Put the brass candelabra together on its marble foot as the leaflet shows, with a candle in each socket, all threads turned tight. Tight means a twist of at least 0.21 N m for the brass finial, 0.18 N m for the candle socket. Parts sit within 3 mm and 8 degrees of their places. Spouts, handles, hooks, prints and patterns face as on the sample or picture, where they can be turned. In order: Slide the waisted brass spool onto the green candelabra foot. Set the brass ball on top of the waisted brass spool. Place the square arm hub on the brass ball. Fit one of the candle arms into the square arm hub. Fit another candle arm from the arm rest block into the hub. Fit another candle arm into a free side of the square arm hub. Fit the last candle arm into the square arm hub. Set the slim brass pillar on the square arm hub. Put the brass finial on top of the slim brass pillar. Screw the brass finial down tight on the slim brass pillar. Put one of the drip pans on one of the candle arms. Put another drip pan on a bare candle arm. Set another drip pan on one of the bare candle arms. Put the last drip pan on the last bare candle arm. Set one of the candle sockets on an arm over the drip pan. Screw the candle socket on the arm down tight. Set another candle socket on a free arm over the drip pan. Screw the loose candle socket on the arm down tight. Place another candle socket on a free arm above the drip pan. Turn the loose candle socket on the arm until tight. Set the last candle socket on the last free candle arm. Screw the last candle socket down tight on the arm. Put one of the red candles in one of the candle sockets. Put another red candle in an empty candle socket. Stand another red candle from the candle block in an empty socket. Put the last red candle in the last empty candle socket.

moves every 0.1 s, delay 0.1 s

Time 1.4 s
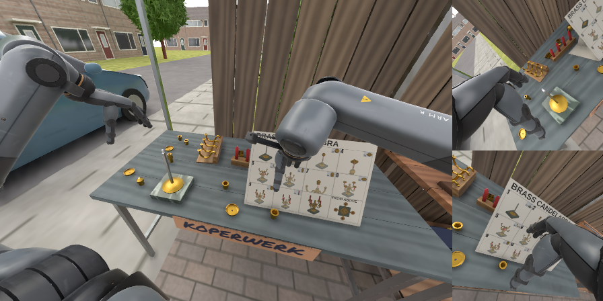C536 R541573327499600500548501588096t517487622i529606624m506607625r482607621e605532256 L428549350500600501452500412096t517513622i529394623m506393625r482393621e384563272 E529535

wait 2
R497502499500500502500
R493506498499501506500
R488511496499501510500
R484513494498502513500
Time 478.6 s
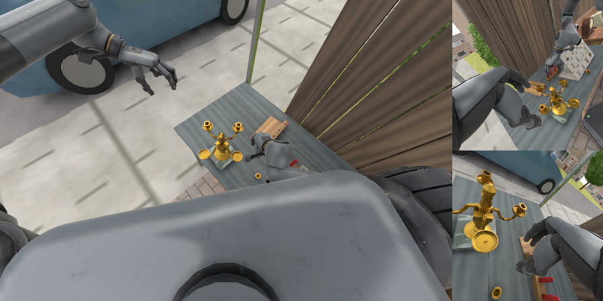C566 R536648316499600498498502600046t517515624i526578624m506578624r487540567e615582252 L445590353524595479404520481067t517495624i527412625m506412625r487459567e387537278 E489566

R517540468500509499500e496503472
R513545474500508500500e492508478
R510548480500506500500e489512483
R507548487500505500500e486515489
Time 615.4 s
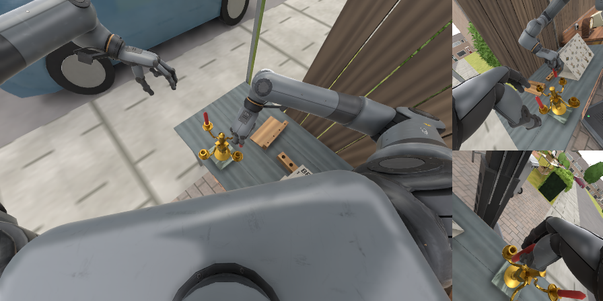C566 R515626320501600501437501423009t517532623i524557624m506558624r486543556e605570295 L445590353524595479404520481067t517495624i527412625m506412625r487459567e387536278 E489566

R445497493
R445498493
R446501493501500500500
R449504493
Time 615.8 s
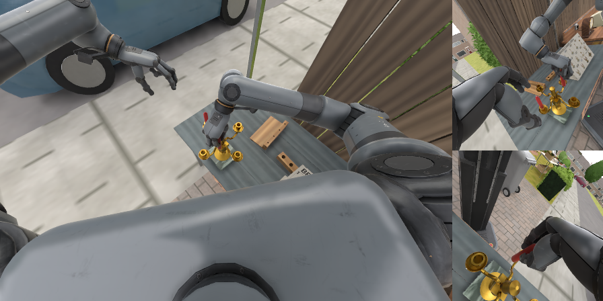C566 R491625317502600502437502422009t517532623i524557624m506558624r486543556e588578305 L445591353524595479404520481067t517495624i527412625m506412625r487459567e387536278 E489566

R459507495
R471509496
R486507498
hold
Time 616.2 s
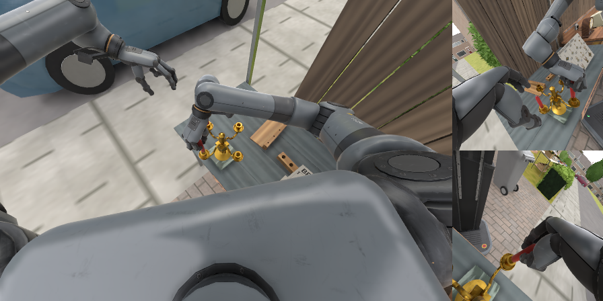C566 R475628315502600502437503422009t517532623i524557624m506558624r486543556e572581310 L445591353524595479404520481067t517495624i527412625m506412625r487459567e388536278 E489566

R501500500
hold
R500501500
R502507499
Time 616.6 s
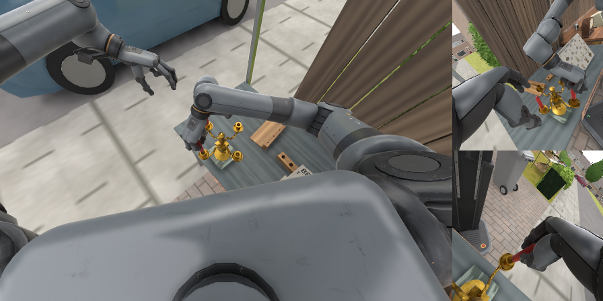C566 R474628315501600502437503423009t517532623i524557624m506558624r486543556e571582310 L445590353524595479404520481067t517495624i527412625m506412625r487459567e387536278 E489566

R503512499500500499500
R502512499
R500510500501500498500
R498508500501500498500
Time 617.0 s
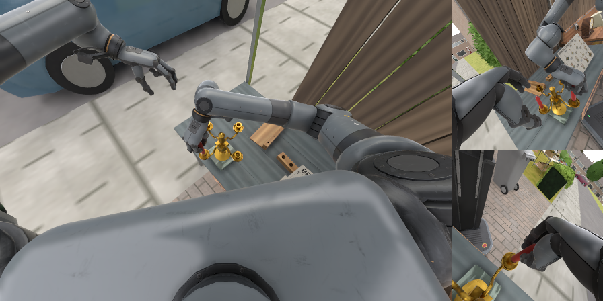C566 R475633315503600502437504423009t517532623i524557624m506558624r486543556e571583309 L445591353524595479404520481067t517495624i527412625m506412625r487459567e387536278 E489566

R498508500501500497500
R499511500
R501513501
R502514502
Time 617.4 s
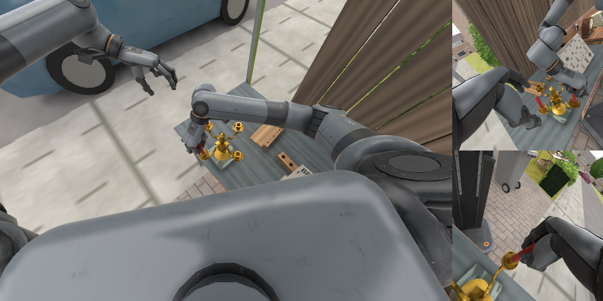C566 R474635315505600504437506423009t517532623i524557624m506558624r486543556e569583310 L445590353524595479404520481067t517495624i527412625m506412625r487459567e387537279 E489566

R503514502
R503514501
R502514501
hold
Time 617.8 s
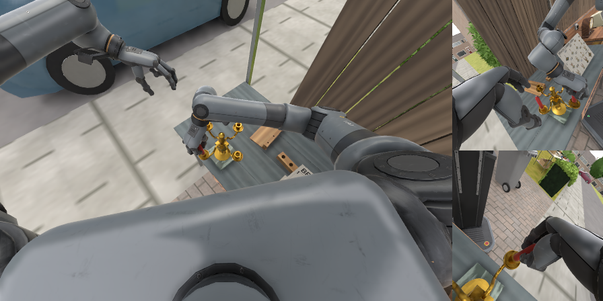C566 R474638315505600504437506423009t517532623i524557624m506558624r486543556e569584310 L445590353524595479404520481067t517495624i527412625m506412625r487459567e387537278 E489566

R502508501
hold
hold
R504504503498500501500
R506500505497500503500
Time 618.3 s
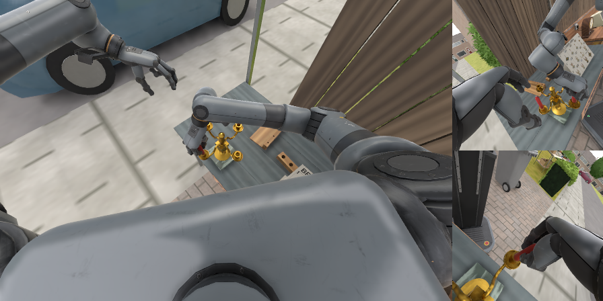C566 R474639315505600504437506423009t517532623i524557624m506558624r486543556e569585309 L445590353524595479404520481067t517495624i527412625m506412625r487459567e387537278 E489566

R507498506496501504500
R506497505497501504500
R505498504498500503500
hold
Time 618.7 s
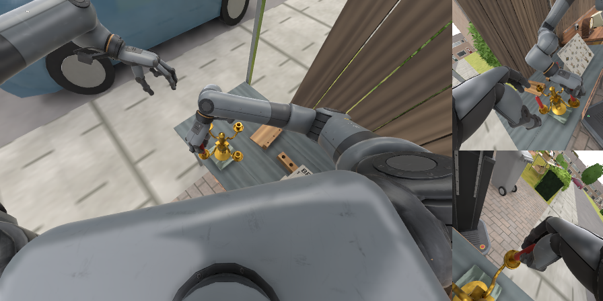C566 R476637316499600499436499423009t517532623i524557624m506558624r486543556e572585308 L445590353524595479404520481067t517495624i527412625m506412625r487459567e387536278 E489566

hold
hold
Rt502515495i499492497m500492496
Rt500501500i500499500m500499500
Rt500499500i500501500m500501500
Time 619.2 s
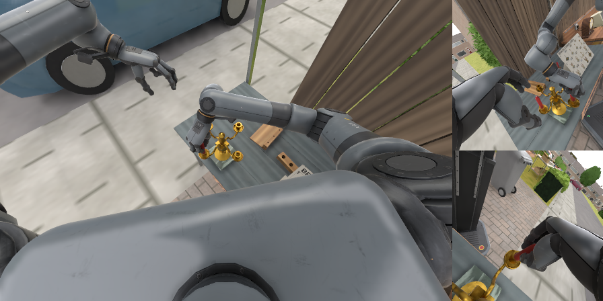C566 R476637316498600498437498423009t517532623i524557624m506559625r486543556e573585308 L445590353524595479404520481067t517495624i527412625m506412625r487459567e388536278 E489566

Rt500498500i500501500m500501500
Ri500501499m500502499
Rt500497500i500502500m500502500
Rt500492500i501510500m500509500r500499504
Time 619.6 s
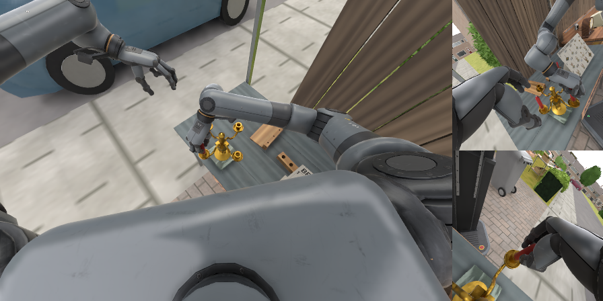C566 R476637317498600499437498423014t517530623i525560625m506561625r486543556e572585308 L445590353524595479404520481067t517495624i527412625m506412625r487459567e387536278 E489566

R500500500t500490500i501516499m500514499r500499505
Rt500493500i501515499m500514499r500499505
Ri501506500m500505500r500499505
Ri500499501m500499501r500499505
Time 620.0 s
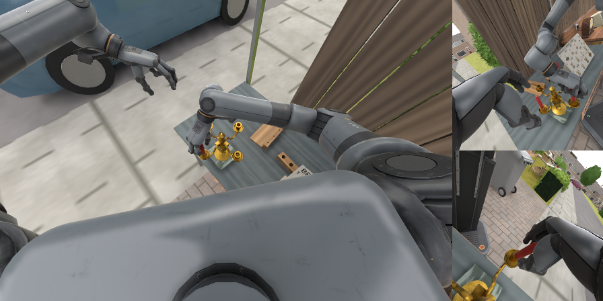C566 R476637317499600499437498423037t517521623i526574624m506575624r487542561e572585308 L445591353524595479404520481067t517495624i527412625m506412625r487459567e387536278 E489566

Rr500499504
Rm500498500
hold
hold
Re499504497
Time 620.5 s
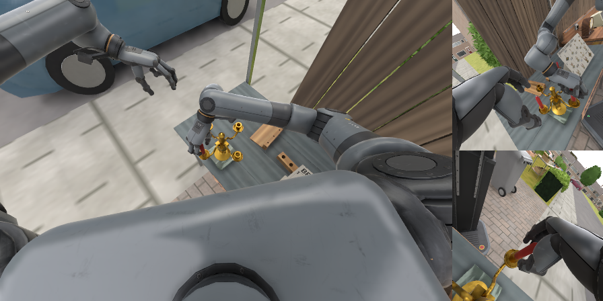C566 R476637317498600499437498423037t517520623i526573625m506574625r487540566e572585308 L445590353524595479404520481067t517495624i527412625m506412625r487459567e387536278 E489566

Re496514489
Re492523482
Re489525479
R500495499e491517484
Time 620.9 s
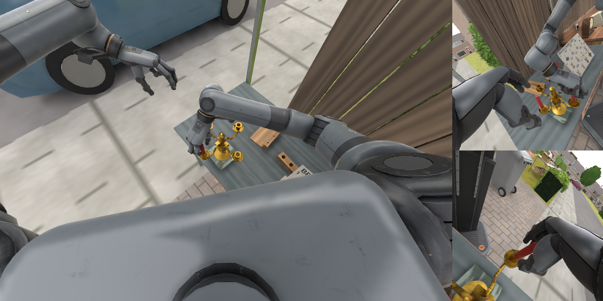C566 R476637317498600498437498423037t517520623i526573625m506573625r487540566e571590303 L445591353524595479404520481067t517495624i527412625m506412625r487459567e387536278 E489566

R500486500e495506494
R500477500e499497503
R500471500
R504470501500503500500
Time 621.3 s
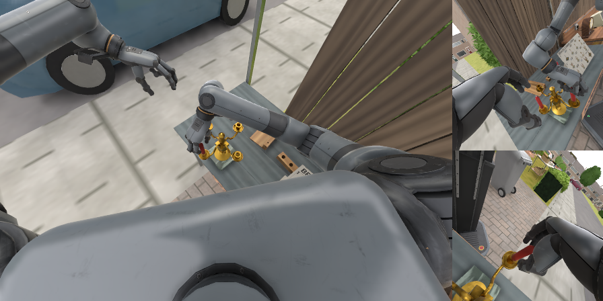C566 R476632317498600499437498423037t517520623i526573625m506573625r487540566e568594300 L445591353524595479404520481067t517495624i527412625m506412625r487459567e387537278 E489566

R509473499500507500500
R521479497500511500500
R537487496500515500500
R550494495499517500500
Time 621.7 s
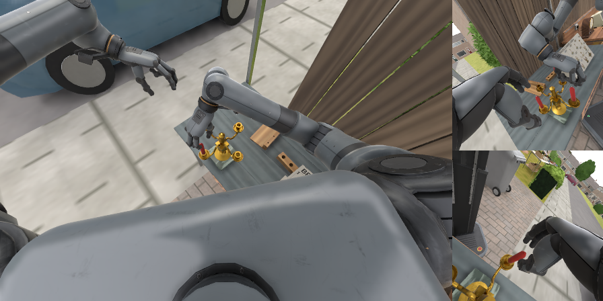C566 R481620316498600499430498429037t517520623i526573625m506573625r487540566e574592300 L445591352524595479404520481067t517495624i527412625m506412625r487459567e388537278 E489566

R555497494499517499500
R555499494500517499500e549495458
R554502494500516499500e546492453
R553503494500515500500e542487450
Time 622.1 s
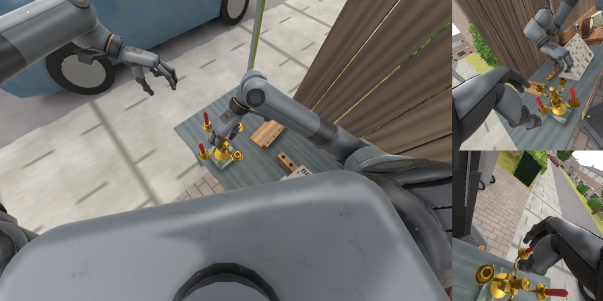C566 R503618314498600500414498449037t517520623i526573625m506573625r487540566e595591284 L445591353524595479404520481067t517495624i527412625m506412625r487459567e387537278 E489566

R554504495500515500500e537483448
R555506495500515499500e531482446
R554508494499515499500
R554509494499514499500
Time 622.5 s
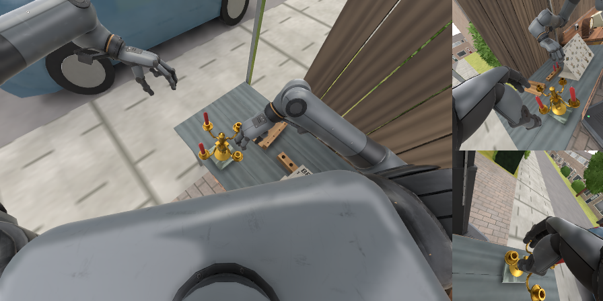C566 R526620312498600500404498470037t517520623i526573625m506573625r487540566e612585261 L445591353524595479404520481067t517495624i527412625m506412625r487459567e387537278 E489566

R553510494500514499500
R553512495500515499500
R553514495500515499500
R553516495500514499500e492495457
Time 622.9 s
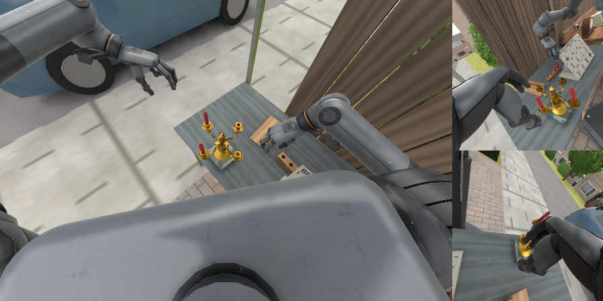C566 R549624309498600500400498492037t517520623i526573625m506573625r487540566e617577238 L445590353524595479404520481067t517495624i527412625m506412625r487459567e387537278 E489566

R552519495499514499500
R550521495499514499500e486503468
R549524495500514499500e485505473
R547527495500514499500
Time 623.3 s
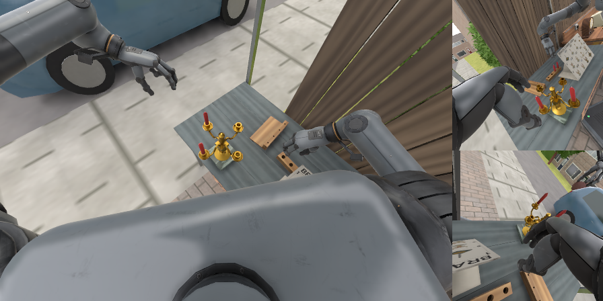C566 R572632307499600500401499513037t517520623i526573625m506573625r487540566e613576221 L445591353524595479404520481067t517495624i527412625m506412625r487459567e387537278 E489566

R544531495500514499500
R540536496500514500500
R536540497500513500500
R529543498500511499500
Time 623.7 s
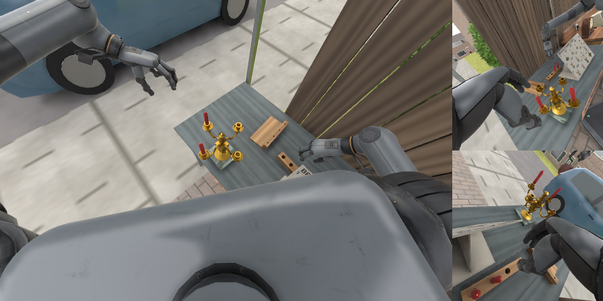C566 R591645305499600500406499534037t517520623i526573625m506573625r487540566e608579215 L445591353524595479404520481067t517495624i527412625m506412625r487459567e387537278 E489566

R520544498500510499500
R511538498500507499500
R504527499500504499500
R501515500500502499500
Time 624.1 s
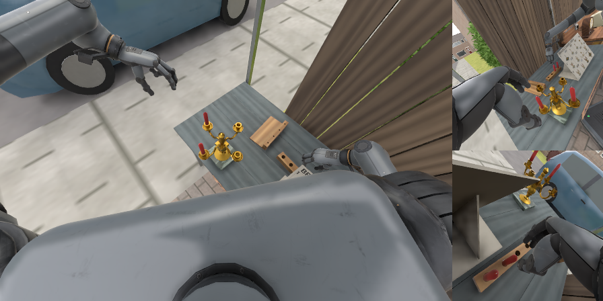C566 R601663304499600500412499547037t517520623i526573625m506573625r487540566e604584216 L445591353524595479404520481067t517495624i527412625m506412625r487459567e387537278 E489566

hold
hold
R500499500500500500500
R500500500
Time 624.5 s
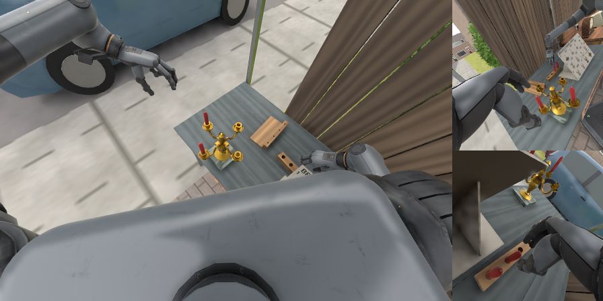C566 R601667304500600500413500549037t517520623i526573625m506573625r487540566e603586217 L445591353524595479404520481067t517495624i527412625m506412625r487459567e387537278 E489566

R499506499
R498516498
R498523499
R499527500
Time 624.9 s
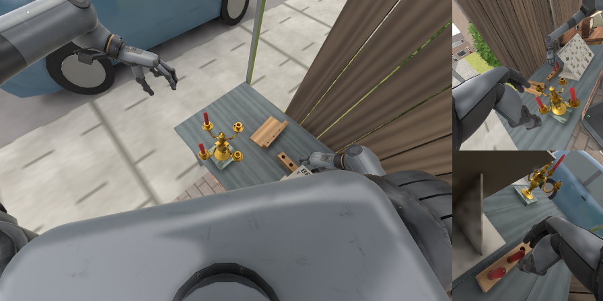C566 R601672303500600500413500549037t517520623i526573625m506573625r487540566e603587217 L445591353524595479404520481067t517495624i527412625m506412625r487459567e387537278 E489566

R500527500
R500524500
R500517500
hold
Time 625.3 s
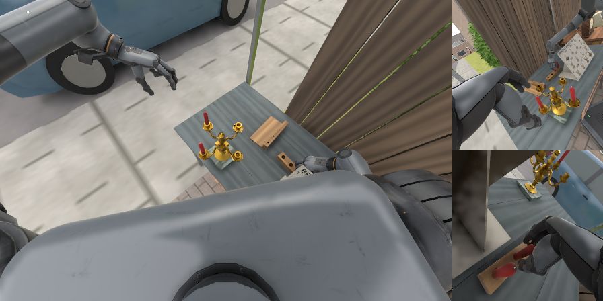C566 R600682304500600500413500549037t517520623i526573625m506573625r487540566e601591221 L445591353524595479404520481067t517495624i527412625m506412625r487459567e387537278 E489566

hold
hold
hold
R500500500t500504500i499494500m500495500
hold
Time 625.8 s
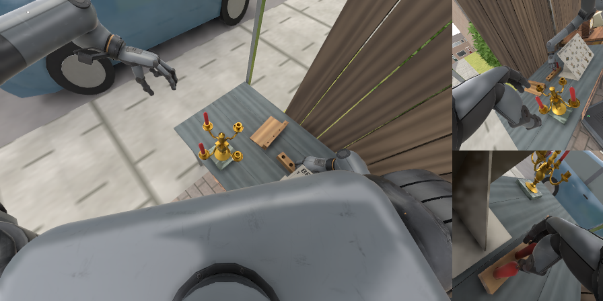C566 R600683304500600500413500549037t517520623i526573625m506573625r487540566e600592222 L445591353524595479404520481067t517495624i527412625m506412625r487459567e387537278 E489566

Ri499494500m500495500
Rt500503501i499494500m500495500
Rt500503500i499494500m500495500
Rt500504500i499494500m500495500
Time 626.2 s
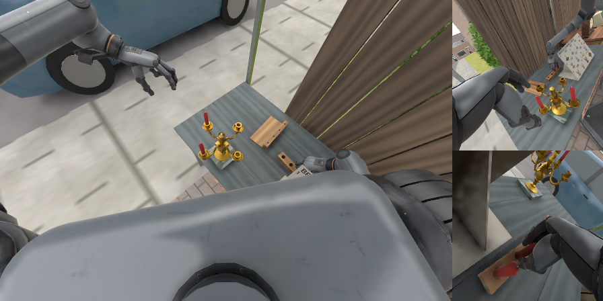C566 R600683304500600500413500549025t517525624i525565625m506566625r487540566e600592222 L445591353524595479404520481067t517495624i527412625m506412625r487459567e387537278 E489566

Rt500505500i499494500m500495500
Ri499494500m500495500
Rt500504500i499493500m500495500
Rt500501500i500498499m500495500
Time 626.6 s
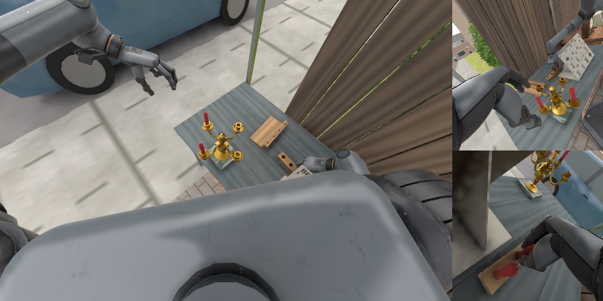C566 R600683304500600500413500549014t517529624i524558625m506560625r487540566e600592222 L445591353524595479404520481067t517495624i527412625m506412625r487459567e387537278 E489566

Rt500502500i500497499m500499500
Rt501514496i499492497m500495497r500500499
Rt503525491i499486495m500490494r500500497
Rt503525491
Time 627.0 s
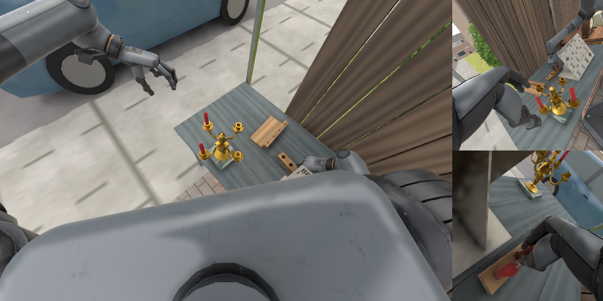C566 R600683304500600500413500549011t516530624i524556625m506558625r487540566e600592222 L445591353524595479404520481067t517495624i527412625m506412625r487459567e387537278 E489566

Ri499486495m500489495r500500497
Rr500500497
Rt503524492
Rt503524491i499486494r500500497
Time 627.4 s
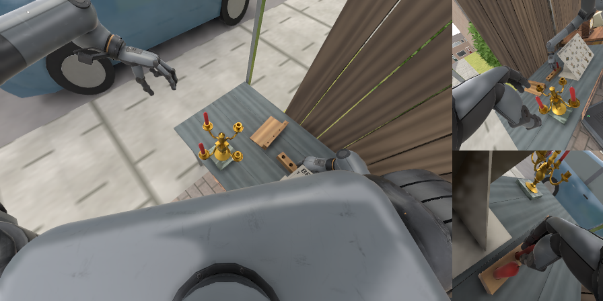C566 R600683304500600500413500549010t516531623i524556625m506558624r487540562e600592222 L445591353524595479404520481067t517495624i527412625m506412625r487459567e387537278 E489566

Rt504525491m500488494
R500497500t504526490i499485494r500501497
R500490500
R500485500t504527490m500487494r500501498
R500483499t504527489i499484493r500501499
